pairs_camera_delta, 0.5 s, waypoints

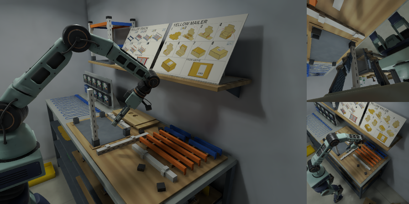R -186 93 921, -63 72 29, -6 33 -94, 42. Base. Camera 568, 1 -95 -30

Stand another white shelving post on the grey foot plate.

position x=+127 y=+90 z=-57 rotation rx=+0.8 ry=+28.5 rz=+16.4
